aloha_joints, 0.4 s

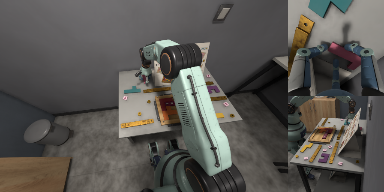R joints -10 45 69 -2 55 9, 590 110 33, 0 0 -100, 100 4 0, 51, tips 0 -34 147, 29 17 147, -29 17 147. Torso joints 203. Base. Camera 45 200 656, 52 -7 -85, -14 -99 0
[-0.176, 0.787, 1.207, -0.035, 0.967, 0.149, 0.36, 0.000, -0.034, 0.147, 0.029, 0.017, 0.147, -0.029, 0.017, 0.147, 0.203, 0.000, 0.000, 0.000]

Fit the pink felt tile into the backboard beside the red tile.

[-0.175, 0.811, 1.212, -0.035, 0.938, 0.149, 0.36, 0.000, -0.034, 0.147, 0.029, 0.017, 0.147, -0.030, 0.017, 0.147, 0.203, 0.000, 0.000, 0.000]
